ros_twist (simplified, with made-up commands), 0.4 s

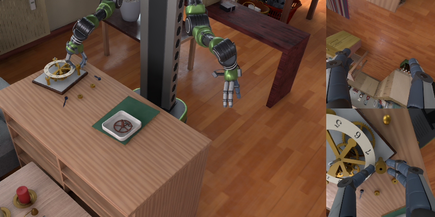R 482 -203 885, -2 0 -100, -76 64 2, 26, tips 0 -22 145, 12 20 146, -12 22 147. L 531 685 1057, 33 34 -88, -94 6 -33, 126, tips 0 75 145, 12 -74 147, -12 -74 147. Base. Camera 1762 930 2073, -67 -32 -67, -46 89 4

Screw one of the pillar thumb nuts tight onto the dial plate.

right_twist: {linear: {x: 0.002, y: 0.001, z: 0.000}, angular: {x: 0.01, y: -0.01, z: 0.99}}
right_gripper: {position: 0.015}
right_thumb: {thumb_x: 0.000, thumb_y: 0.015, thumb_z: -0.006}
right_index: {index_x: 0.000, index_y: -0.011, index_z: -0.005}
right_middle: {middle_x: 0.000, middle_y: -0.011, middle_z: -0.005}
left_twist: {linear: {x: 0.000, y: 0.000, z: 0.000}, angular: {x: 0.00, y: 0.00, z: 0.00}}
left_gripper: {position: 0.126}
left_thumb: {thumb_x: 0.000, thumb_y: 0.000, thumb_z: 0.000}
left_index: {index_x: 0.000, index_y: 0.000, index_z: 0.000}
left_middle: {middle_x: 0.000, middle_y: 0.000, middle_z: 0.000}
cmd_vel: {linear: {x: 0.000, y: 0.000}, angular: {z: 0.000}}
